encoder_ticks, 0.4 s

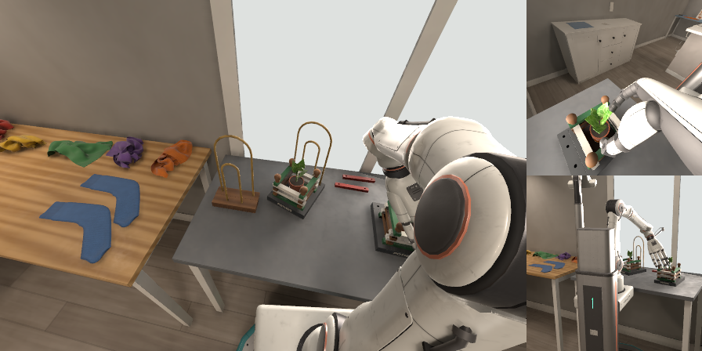R joints 17 1 118 -65 94 137, 408 -283 157, 24 -36 -90, -93 -36 -10, 111, tips 21 19 177, 31 103 178, 6 198 162, -23 190 154, -50 167 130. Torso joints 399. Base. Camera 22 160 689, 71 3 -70, 4 -100 0
2241,2058,3394,1304,3113,3605,111,21,19,177,31,103,178,6,198,162,-23,190,154,-50,167,130,399,0,0,2048

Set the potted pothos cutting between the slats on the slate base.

2237,2053,3392,1303,3124,3600,111,20,19,177,30,103,178,6,197,163,-23,189,154,-50,167,130,399,0,0,2048
